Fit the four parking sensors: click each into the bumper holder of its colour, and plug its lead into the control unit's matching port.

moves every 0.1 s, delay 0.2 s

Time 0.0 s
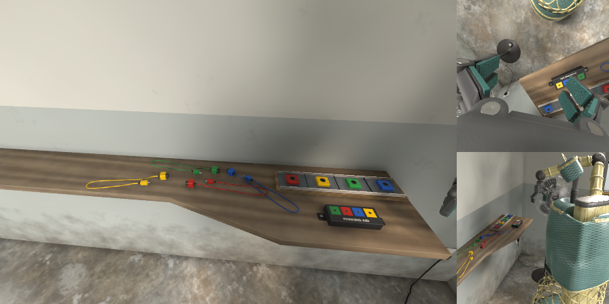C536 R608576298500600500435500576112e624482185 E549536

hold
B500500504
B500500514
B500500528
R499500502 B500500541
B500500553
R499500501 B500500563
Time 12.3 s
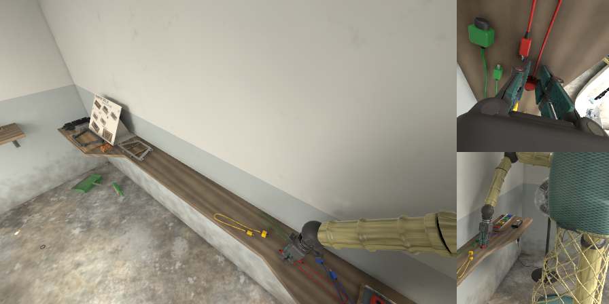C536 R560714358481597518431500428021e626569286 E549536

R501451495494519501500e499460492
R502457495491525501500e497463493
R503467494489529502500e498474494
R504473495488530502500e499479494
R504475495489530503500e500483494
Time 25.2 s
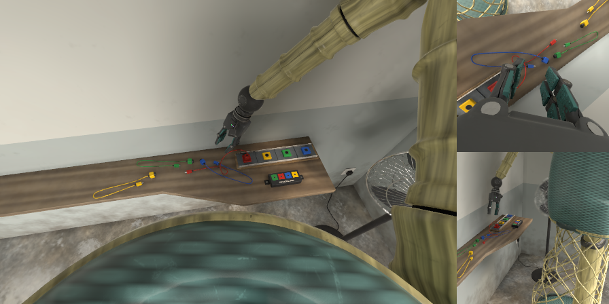C554 R495668380465593491422476558043e580517351 E501555

R486511503513473493500
R486511503513473494500e456493499
R487511504514472495500e456494497
R488512504514472497500
R487512503513472498500
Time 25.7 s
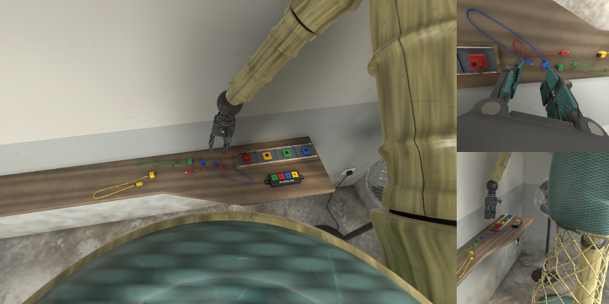C554 R488674382481598498402481506043e557515353 E501555

R486513503512472498500e457499495
R486514503511472498500e461502496
R486516503509471499500
R487517503507470499500
R486521504507470498500
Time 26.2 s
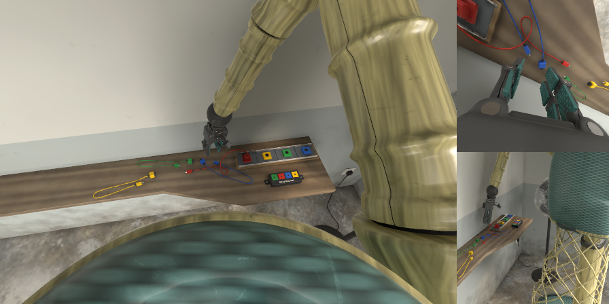C554 R481681384482598512413490452043e535514351 E501555

R485526504506471498500
R486529503504479499500
R491529503502489500500e481523505
R496519501e479512500
R498506500501499500500e489503499
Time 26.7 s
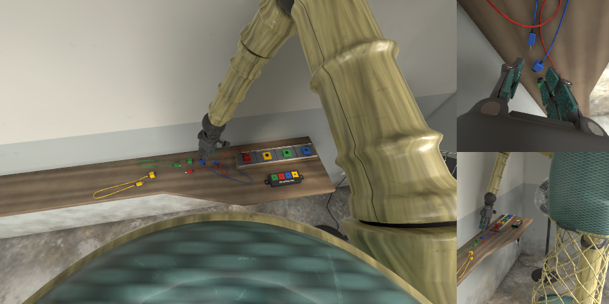C554 R473694385478597512448499414043e532528356 E501555

Re495498498
hold
hold
Re500500500
Re506502502
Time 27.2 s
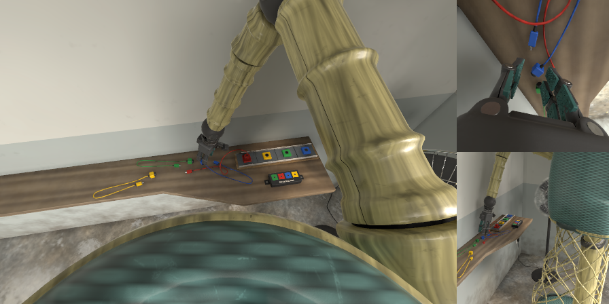C554 R472699386478597512452500412043e526531357 E501555

Re514505505
Re518506506
R500500500500500501494e519507506
R500501496500505500500e512505504
R500502491500512500500e504504502
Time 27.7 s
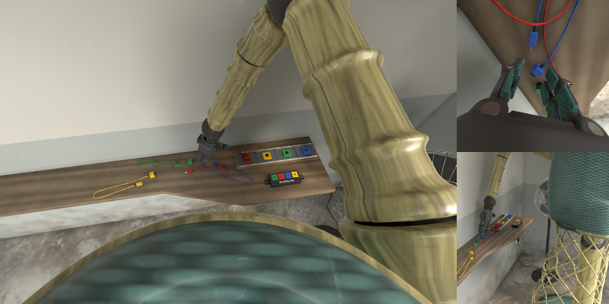C554 R472699386478597512452500412043e531532358 E501555

R499504489500515500500e510508504
R499505489500516500500e520514507
R500505492500517501500e524518508
R501506495500517501500e520518507
R500508497500512500500e513518506
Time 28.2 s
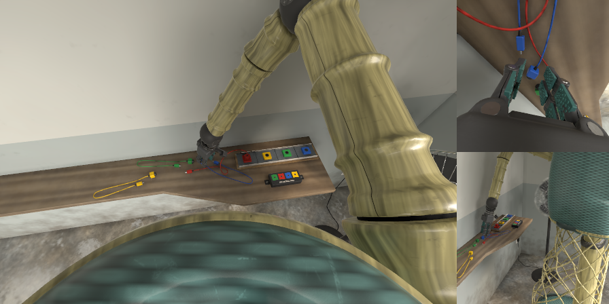C554 R472700382481597517435500424037e538537360 E501555

R499510498e505514504
R499510499
R500509499
R500507500
R500505500
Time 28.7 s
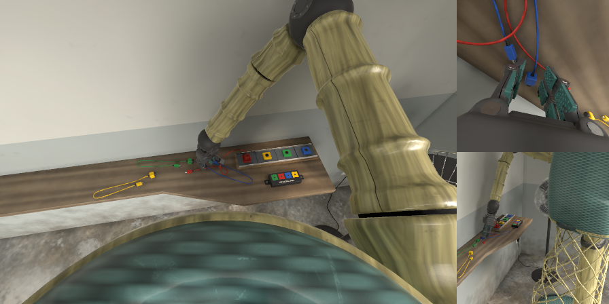C554 R472705380483597520423500436037e544545363 E501555

R500503500
hold
hold
R500500500500500500463
hold
